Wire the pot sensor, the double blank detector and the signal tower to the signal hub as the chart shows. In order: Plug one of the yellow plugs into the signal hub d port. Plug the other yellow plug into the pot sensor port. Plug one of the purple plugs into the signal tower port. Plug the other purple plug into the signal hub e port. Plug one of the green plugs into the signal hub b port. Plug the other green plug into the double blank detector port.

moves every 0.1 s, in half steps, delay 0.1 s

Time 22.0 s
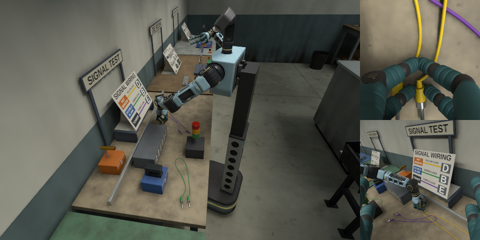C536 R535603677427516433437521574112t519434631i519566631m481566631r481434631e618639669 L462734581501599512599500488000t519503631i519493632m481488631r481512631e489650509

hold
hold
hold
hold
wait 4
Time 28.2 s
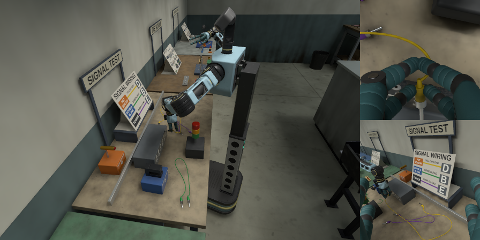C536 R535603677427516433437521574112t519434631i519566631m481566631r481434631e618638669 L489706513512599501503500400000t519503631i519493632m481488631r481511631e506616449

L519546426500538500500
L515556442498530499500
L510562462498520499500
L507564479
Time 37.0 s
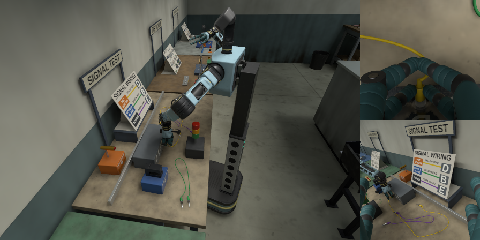C536 R534603677427516433437521574112t519434631i519566631m481566631r481434631e618638669 L479725501503600499479499402000t519503631i519493632m481489631r481511630e505620450

hold
hold
hold
hold
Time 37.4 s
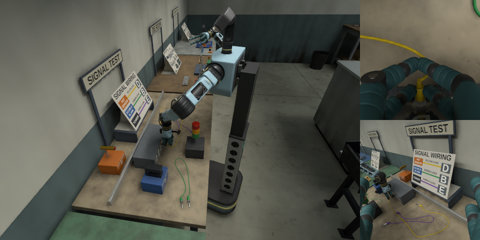C536 R534603677427516433437521574112t519434631i519566631m481566631r481434631e618638669 L479725501503600499479499402000t519503631i519493632m481489631r481511630e505620450

hold
hold
hold
hold
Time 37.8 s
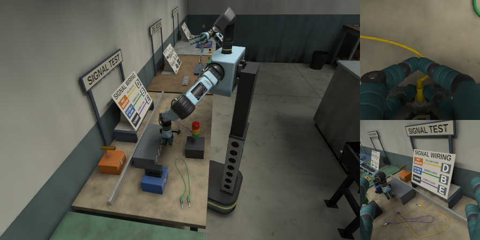C536 R534603677427516433437521574112t519434631i519566631m481566631r481434631e618638669 L479725501503600499479499402000t519503631i519493632m481489631r481511630e505620450

hold
hold
hold
hold
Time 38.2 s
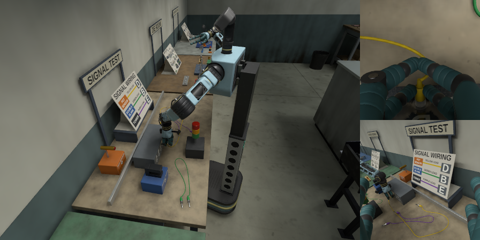C536 R534603677427516433437521574112t519434631i519566631m481566631r481434631e618638669 L479725501503600499479499402000t519503631i519493632m481489631r481511630e505620450

hold
hold
hold
hold
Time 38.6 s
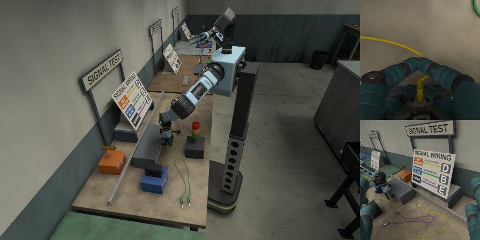C536 R534603677427516433437521574112t519434631i519566631m481566631r481434631e618638669 L479725501503600499479499402000t519503631i519493632m481489631r481511630e505620450

hold
hold
hold
hold
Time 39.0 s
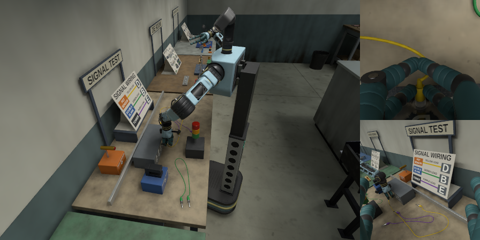C536 R534603677427516433437521574112t519434631i519566631m481566631r481434631e618638669 L479725501503600499479499402000t519503631i519493632m481489631r481511630e505620450

hold
hold
hold
hold
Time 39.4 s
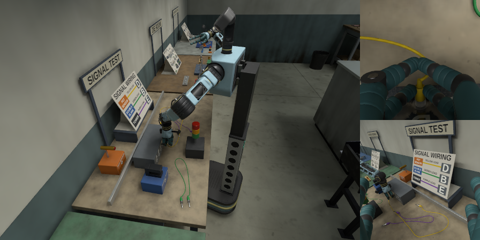C536 R534603677427516433437521574112t519434631i519566631m481566631r481434631e618638669 L479725501503600499479499402000t519503631i519493632m481489631r481511630e505620450

hold
hold
hold
hold
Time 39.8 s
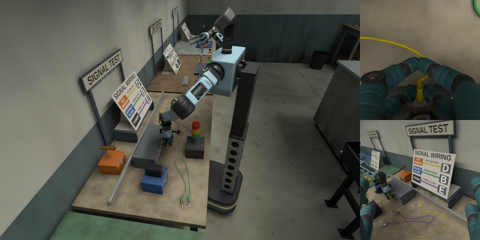C536 R534603677427516433437521574112t519434631i519566631m481566631r481434631e618638669 L479725501503600499479499402000t519503631i519493632m481489631r481511630e505620450

hold
hold
hold
hold
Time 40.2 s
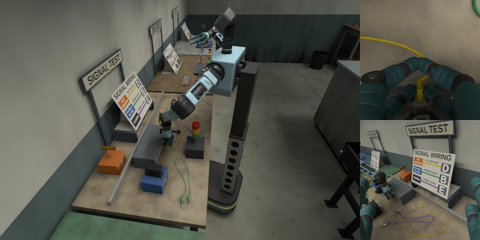C536 R534603677427516433437521574112t519434631i519566631m481566631r481434631e618638669 L479725501503600499479499402000t519503631i519493632m481489631r481511630e505620450

hold
hold
hold
hold
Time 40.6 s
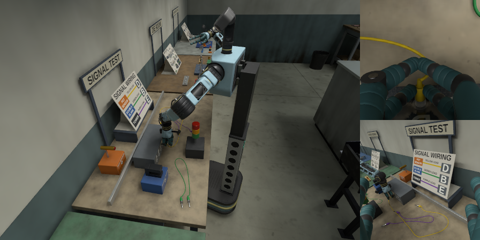C536 R534603677427516433437521574112t519434631i519566631m481566631r481434631e618638669 L479725501503600499479499402000t519503631i519493632m481489631r481511630e505620450

hold
hold
hold
hold
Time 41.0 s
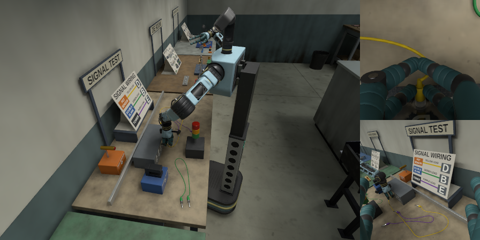C536 R534603677427516433437521574112t519434631i519566631m481566631r481434631e618638669 L479725501503600499479499402000t519503631i519493632m481489631r481511630e505620450

hold
hold
hold
hold
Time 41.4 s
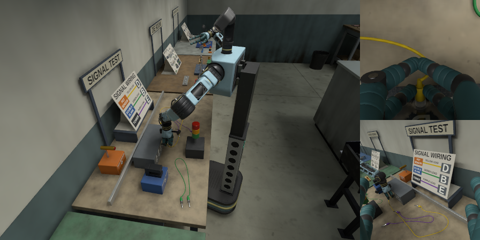C536 R534603677427516433437521574112t519434631i519566631m481566631r481434631e618638669 L479725501503600499479499402000t519503631i519493632m481489631r481511630e505620450

hold
hold
L503498499
hold
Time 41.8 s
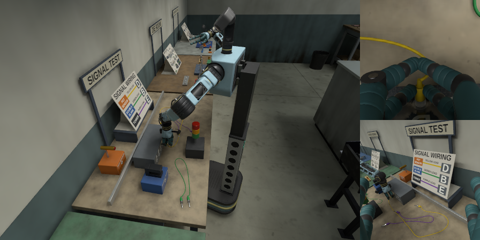C536 R534603677427516433437521574112t519434631i519566631m481566631r481434631e618638669 L479725501503600499479499402000t519503631i519493632m481489631r481511630e505620450

hold
hold
hold
hold
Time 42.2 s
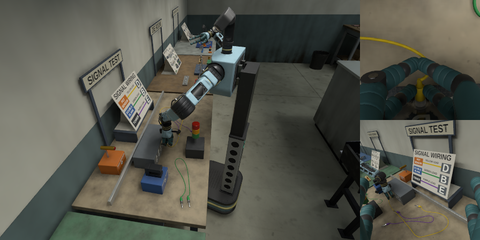C536 R534603677427516433437521574112t519434631i519566631m481566631r481434631e618638669 L479725501503600499479499402000t519503631i519493632m481489631r481511631e505620450

hold
hold
hold
Lt500486492i500525485m500522488r500478488
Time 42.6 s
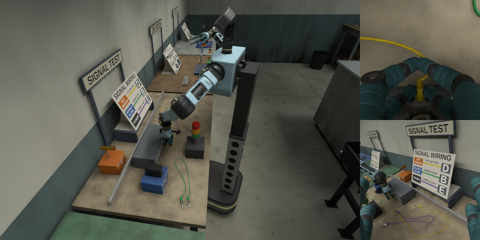C536 R534603677427516433437521574112t519434631i519566631m481566631r481434631e618638669 L479725501503600499479499402000t519503631i519493632m481489631r481511631e505620450

Lt500501498i500507494m500508496r500492496
Lt500514500i500490499m500494500r500506500
Lt500517500i500485499m500490500r500510500
Li500486501m500489501r500510501
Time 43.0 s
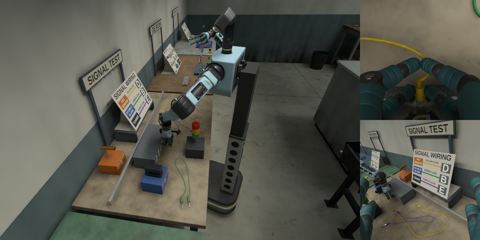C536 R534603677427516433437521574112t519434631i519566631m481566631r481434631e618638669 L479725501503600499479499402005t519511631i519490630m481486630r481514630e505620450

Lm500493501
Lt500502500m500498500r500502500
hold
L504496497
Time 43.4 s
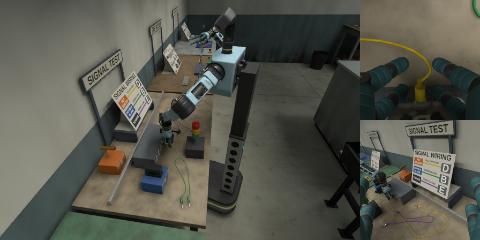C536 R535603677427516433437521574112t519434631i519566631m481566631r481434631e618638669 L479725501503600499479499402026t519521631i519479631m481478631r481521631e505620450

L508488498
L513472493
L517454491502498501500
L515436478499494506500
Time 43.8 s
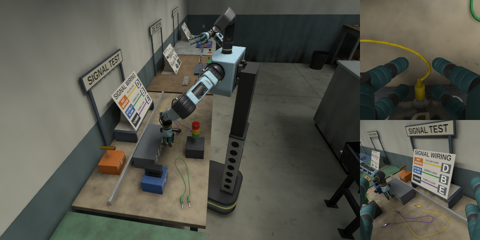C536 R534603677427516433437521574112t519434631i519566631m481566631r481434631e618638669 L480722500503600499479499402026t519521631i519479631m481479631r481521631e506619449

L509426464496486511500
L494420437494476522500
L480420413491466532500
L470426398492462539500
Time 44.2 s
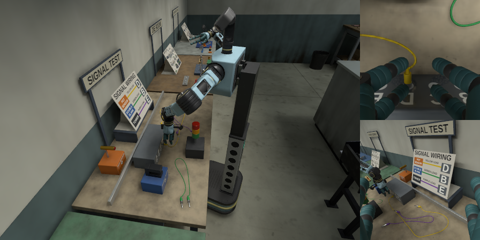C536 R534603677427516433437521574112t519434631i519566631m481566631r481434631e618638669 L480711494495600497488496401026t519521631i519479631m481479631r481521631e512610445

L467434396493462542500
L470448412494466536500
L477462432496474528500
L485476457497484517500
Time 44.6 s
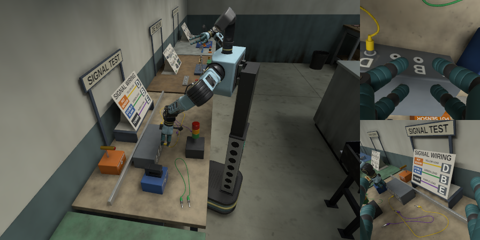C536 R535603677427516433437521574112t519434631i519566631m481566631r481434631e618638669 L475701479476597490509492401026t519521631i519479631m481479631r481521631e523596441

L493488475500492509500
hold
hold
L501498498
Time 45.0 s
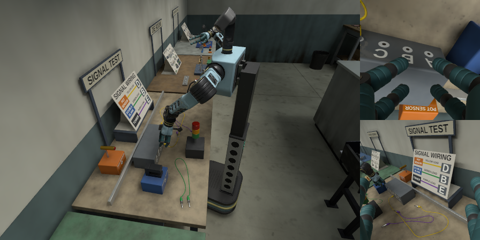C536 R534603677427516433437521574112t519434631i519566631m481566631r481434631e618638669 L473699475472595488514492401026t519521631i519479631m481479631r481521631e527593441

hold
hold
hold
B500502497
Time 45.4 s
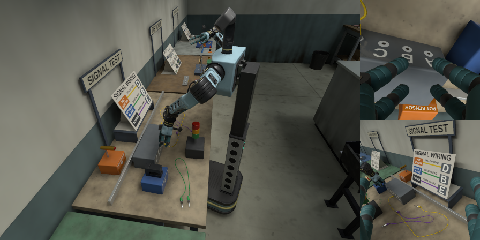C536 R535603677427516433437521574112t519434631i519566631m481566631r481434631e618638669 L473698475472595488514492401026t519521631i519479631m481479631r481521631e527593441

B498509487
B495521471
B493532455
B492541443
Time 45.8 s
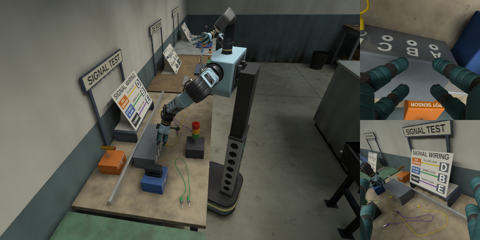C536 R541603676423516438441521578112t519434631i519566631m481566631r481434631e622638664 L468698477471595489509492401026t519521631i519479631m481479631r481521631e521593439

B491546436
B491548433
B491546435
B492541443
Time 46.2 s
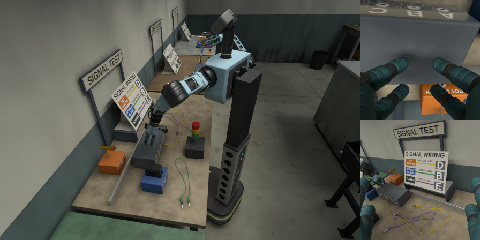C536 R559602660413516454457521588112t519434631i519566631m481566631r481434631e636638637 L449699479469595496490492401026t519521631i519479631m481479631r481521631e496593434

B494532455
B496521470
B498509487
hold
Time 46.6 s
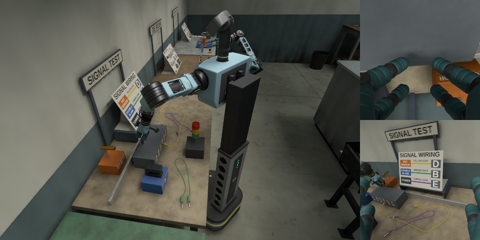C536 R568602650408517464468521592112t519434631i519566631m481566631r481434631e644638615 L438699484469595500478492403026t519521631i519479631m481479631r481521631e477593434

hold
hold
hold
hold
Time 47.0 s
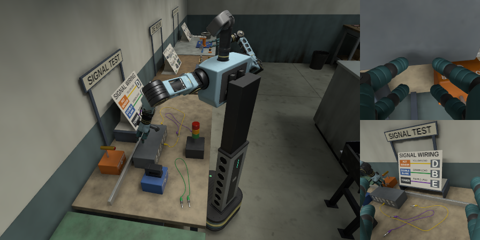C536 R569603652408516464468521592112t519434631i519566631m481566631r481434631e644638614 L439698485469595499478492403026t519521631i519479631m481479631r481521631e476593434

L490504485501498498500
L482506476503498495500
L463512456503494490500
L444518436503492486500
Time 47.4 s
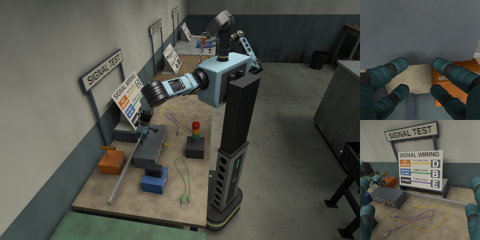C536 R568603651408516464468521592112t519434631i519566631m481566631r481434631e644638614 L437699482471596500479493403026t519521631i519479631m481479631r481521631e477593434

L424526416504490481500
L411530401506488478500
L412532404506488481500
L424530418506488485500
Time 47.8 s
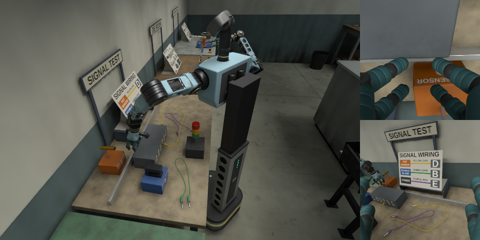C536 R569603651408516464468521592112t519434631i519566631m481566631r481434631e644638614 L426704470481598500484497401026t519521631i519479631m481479631r481521631e475593435

L447526443504492489500
L468520463
L486512480
L494506490500498500500
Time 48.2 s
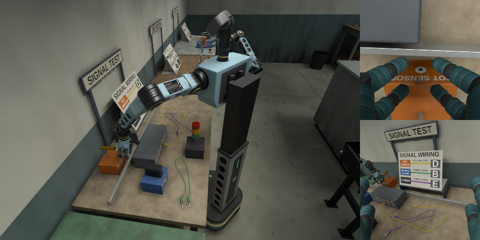C536 R568603651408516464468521592112t519434631i519566631m481566631r481434631e644638614 L417708461488599502488501401026t519521631i519479631m481479631r481521631e472597437

hold
L501500498
hold
hold
hold
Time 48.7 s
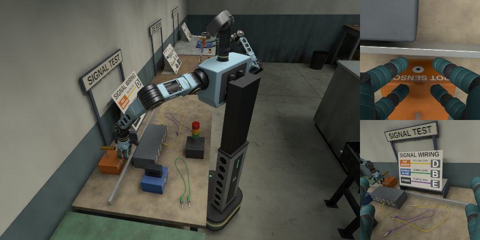C536 R568603651408516464468521592112t519434631i519566631m481566631r481434631e644638614 L416708460488599502488500401026t519521631i519479631m481479631r481521631e471598437

L503506499t500506500i500493500m500494500r500506500
L503516502t500518500i500482500m500482500r500518500
L505530503
L505542503
L505550503
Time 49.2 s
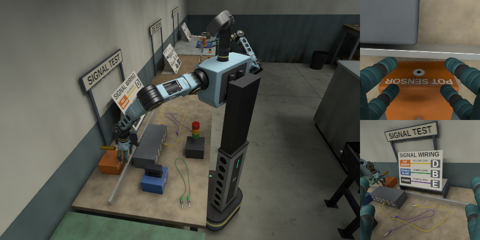C536 R569603651408516464468521592112t519434631i519566631m481566631r481434631e644638614 L417711460488599502488500401057t519537631i519464631m481464631r481536631e470599438

L503554499
L503548499
L503538499
L503522499
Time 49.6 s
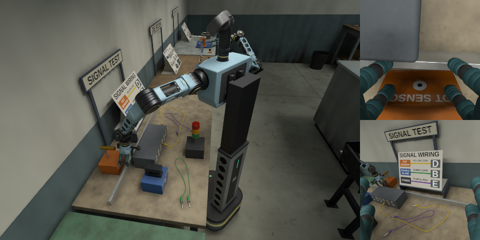C536 R568603651408516464468521592112t519434631i519566631m481566631r481434631e644638614 L417720461488599502488501401061t519539631i519462631m481461631r481539631e467604440

L503512499
hold
hold
hold
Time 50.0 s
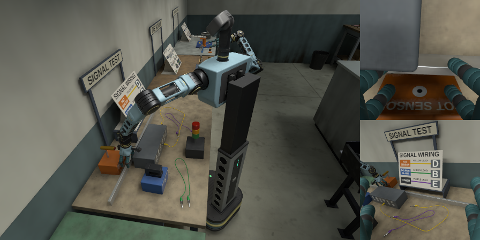C536 R568603651408516464468521592112t519434631i519566631m481566631r481434631e644638614 L417722461488599502488500401061t519539631i519462631m481461631r481539631e466606441

L496498500
L488498500
L480498503
L473498503
L469498503
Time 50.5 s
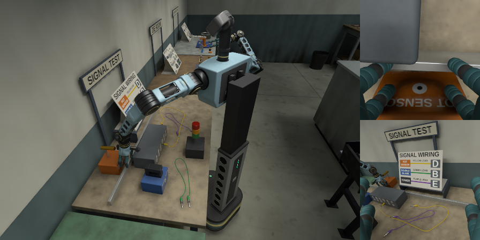C536 R569603651408516464468521592112t519434631i519566631m481566631r481434631e644638614 L415722461488599502488501401061t519539631i519462631m481461631r481539631e466607441

L466498504
L461498503
L451500505
L449500505
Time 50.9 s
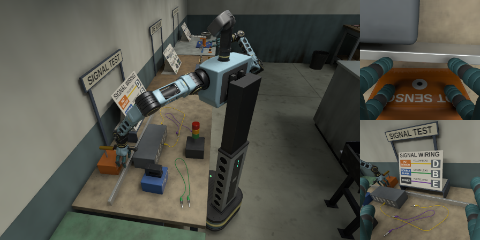C536 R570603651408516464468521592112t519434631i519566631m481566631r481434631e644638614 L411722461488599502488500401061t519539631i519461631m481461631r481539631e465610442

L453500506499498502500
L459500504
L466498504r500501501
L478498502m500500501
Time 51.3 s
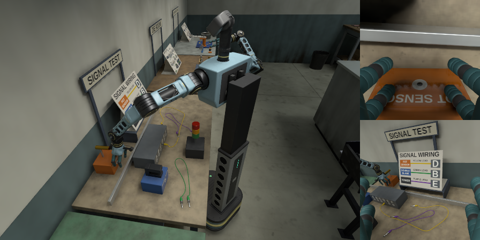C536 R569603651408516464468521592112t519434631i519566631m481566631r481434631e644638614 L405722462489599501489500401061t519539631i519461631m481461631r481539631e463613445

L493498501
L508494498r500501500
L518486496
L523468497
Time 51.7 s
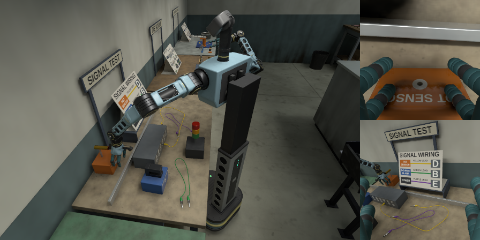C536 R569603651408516464468521592112t519434631i519566631m481566631r481434631e644638614 L404721462488599501489500401061t519539631i519461631m481461632r481539632e462613445

L523452497
L517446498m500500499
L511452497
L505468498r500499500
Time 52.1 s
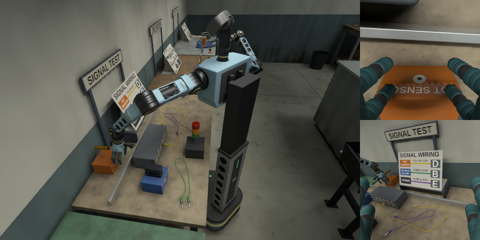C536 R569603651408516464468521592112t519434631i519566631m481566631r481434631e644638614 L407715462488599501489500401061t519539631i519461631m481461631r481540631e465608442

L503484499
hold
hold
hold
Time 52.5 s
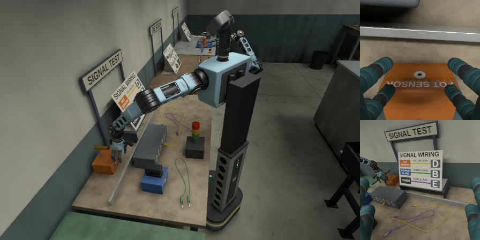C536 R568603651408516464468521592112t519434631i519566631m481566631r481434631e644638614 L407712462488599501489500401061t519539631i519461631m481461631r481539631e466605440

hold
hold
hold
L500486500501496503500t500488500i500512500m500512500r500489500
L503470502499490506500r500488500
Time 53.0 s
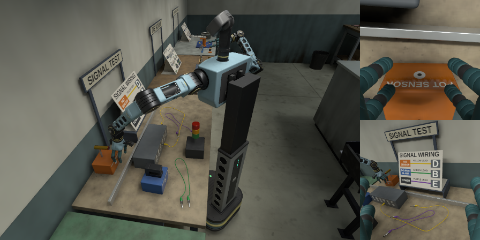C536 R569603651408516464468521592112t519434631i519566631m481566631r481434631e644638614 L408712462488599501489500401061t519539631i519461631m481461631r481539631e466605440

L509446508499480513500t500488500i500512500m500512500r500488500e526466478
L518430517499470518500t500496500i500504499m500504500r500495499
L537424537505460519500t500494499i500509498m500509499r500491498
L556430559509452517500t500496500i500505500m500504500r500494500
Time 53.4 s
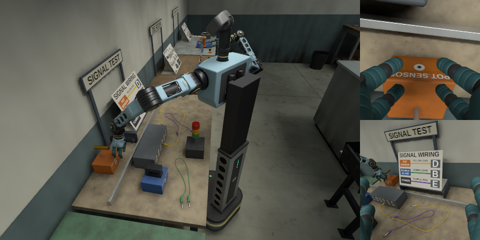C536 R568603651408516464468521592112t519434631i519566631m481566631r481434631e644638614 L408705463482598499498499400036t519526631i519473631m481473631r481527631e470600438

L578450585515448511500t500496500m500505500
L597472605518448505500t500494499i500508498m500509498r500491498
L609488617522448501500t500499500i500501500m500501500r500499500
L613494621523448499500
